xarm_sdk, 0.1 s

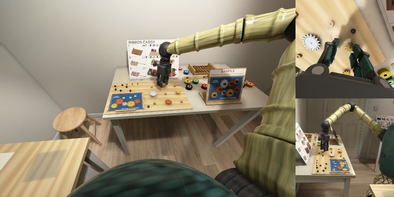R 716 -236 854, 0 0 -100, 48 -88 0, 43. Camera 130 -16 1299, 70 -13 -70, -19 -98 0
arm.set_servo_cartesian([716.4, -236.2, 854.0, 179.9, 0.3, 28.4])
arm.set_gripper_position(326)

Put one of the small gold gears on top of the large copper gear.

arm.set_servo_cartesian([725.2, -250.5, 851.6, 180.0, 0.3, 29.9])
